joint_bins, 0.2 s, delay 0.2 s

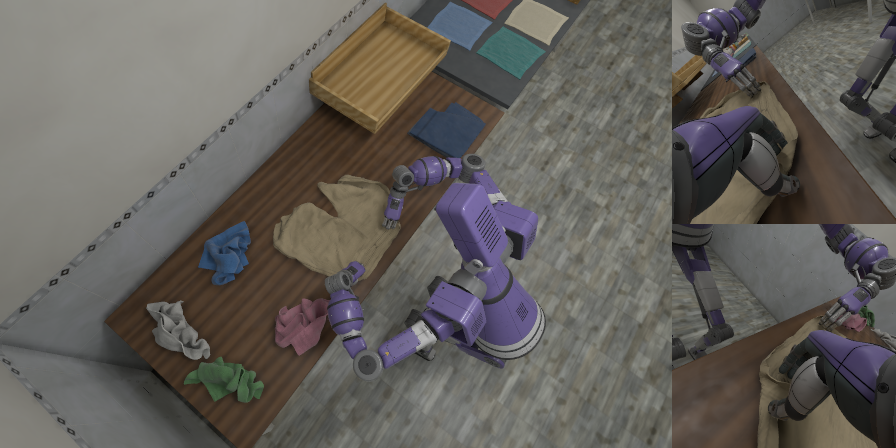R joints 101 45 -71 102 106 -76 -59, 456 -87 23, 1 0 -100, -34 94 -1, 42, tips 15 18 124, 21 75 126, 4 76 125, -12 76 122. L joints 95 72 -68 111 111 -67 -59, 428 221 24, 0 0 -100, 1 100 0, 42, tips 15 -18 125, 21 -76 125, 4 -75 125, -13 -76 121. Torso joints 314. Base. Camera 235 647 1583, 24 -33 -91, -79 -61 2

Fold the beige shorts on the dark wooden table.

128 128 128 128 128 128 128 71 128 130 128 128 125 128 128 126 128 128 125 128 128 128 128 128 128 128 128 73 128 126 128 128 131 128 128 130 128 128 130 128 128 128 128 128
